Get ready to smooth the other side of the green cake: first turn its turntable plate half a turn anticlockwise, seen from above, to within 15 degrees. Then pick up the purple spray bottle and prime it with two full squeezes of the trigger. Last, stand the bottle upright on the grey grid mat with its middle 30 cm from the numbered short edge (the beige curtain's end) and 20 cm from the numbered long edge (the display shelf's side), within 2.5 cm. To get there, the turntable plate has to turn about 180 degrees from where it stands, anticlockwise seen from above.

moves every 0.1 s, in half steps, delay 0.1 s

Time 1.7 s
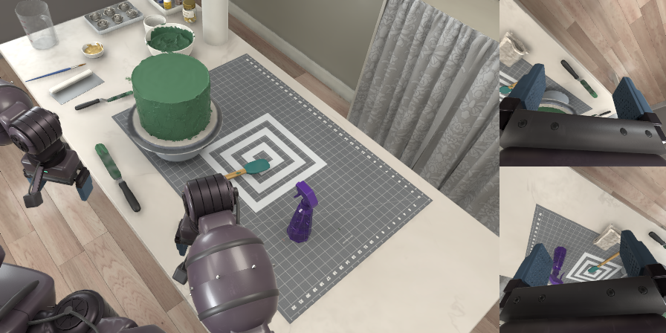C551 R492683346500600500402500520094e513663266 L412689386500600500402500520094e336658425

hold
R500508503e486488495 L500508503e504516507
R502524507497500500500e460474487 L502528507497500500500e514546524
R502542510496500502500e447484489 L502548510496500502500e524574539
R500552511496500502500e477540504 L502556510496500502500e528582543
R500554503e519600518 L501554501e528574540
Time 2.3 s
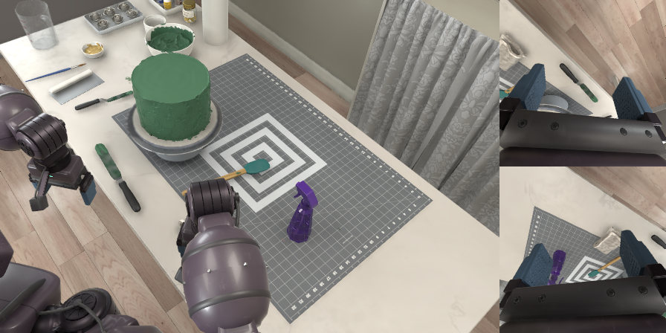C551 R492690348499600497402500520094e507660265 L412697387499600497402500520094e338668429

R501546493e533622523 L501544493e529562533
R500538492503500500500e531618526 L498534493503500500500e528550529
R497528494503500500500e525606526 L497526494503500500500e528540523
R498514493503500500500e516582523 L498512493504500498500e525524515
R500502492503500500500e509542511 L500498492
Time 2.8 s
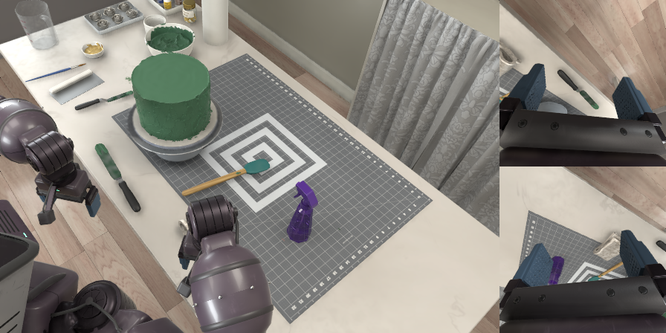C551 R492701347499600499402499520094e513689271 L412708387499600498402500520094e346684438

R498496493501500499500
hold
hold
hold
L516486515508504494500e496474493
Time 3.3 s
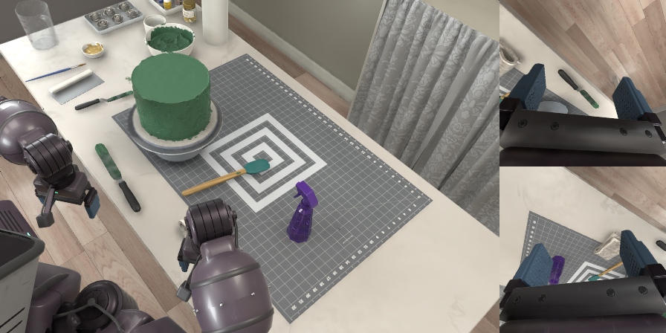C551 R492700346500600500402500520094e514694272 L412707386500600499402500521094e347684439

L531468529519510488460e490448485
L541458541529516483460e495448482
L544450549535520480460
L543442559543522480500
L539436564550524481460
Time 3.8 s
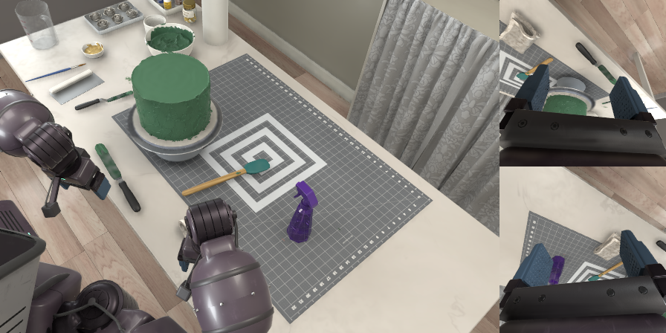C551 R492700346500600500402500520094e514694272 L421697396514597521406506534077e347675436

L531436567556526487462
L522438570558524491500
L514440570558524494500e470468488
L508442568559522498500e464468489
L499444562560520504500e463468490
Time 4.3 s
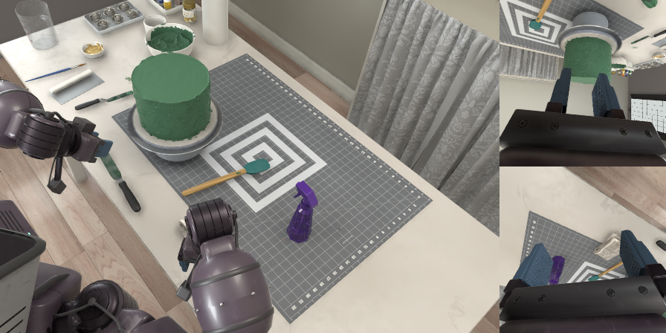C551 R492700346500600500402500520094e514694272 L428680414533573561417492555032e342666432

L494448562560518509500
L488448560560516512500
L485450554558514513500
L483452550559510516500e466502504
L480458547559508519500e474520514
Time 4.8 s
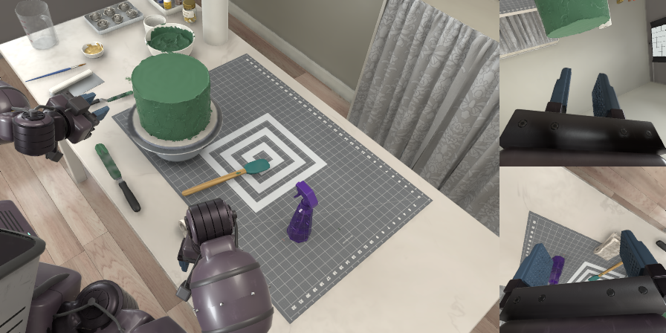C551 R492700346500600500402500520094e514694272 L425666430539535585429453552032e331659430

L479462543559506522500e474524517
Re501502499 L477462539557504523500e471526517
L477462533556502525500e467528515
L477468531556500528500e469528512
L476476529555496529500e469534515
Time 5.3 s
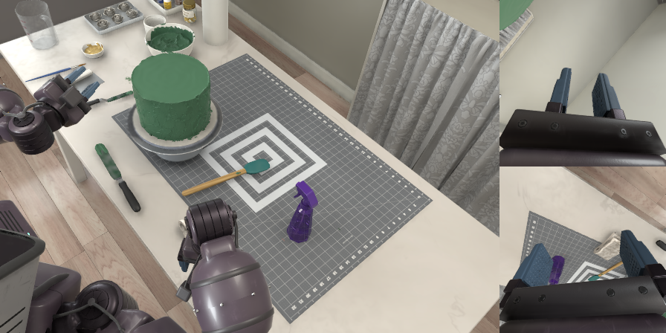C551 R492700346500600500402500520094e514694272 L420655440540495591445419519032e323665433

L477478525553494531500e464524510
L480482522553494531500e466524507
L481482518553492531500e459516503
L481490515552490532500
L484494515552490532500e460514499
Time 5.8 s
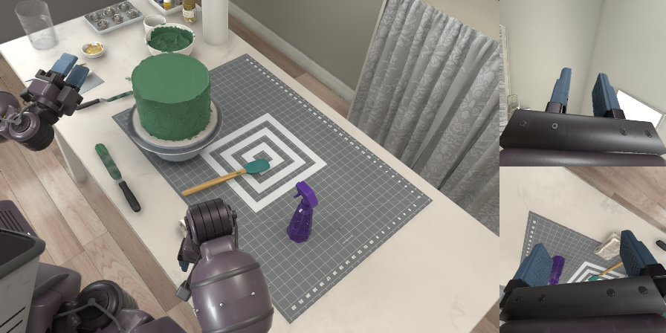C551 R492700346500600500402500520094e514694272 L414650446541462583472408472032e314672436

L485500513552488532500e465524503
L486508515549486532500
L488510510549486532500
L489514509551486534500
L492522512551484534500
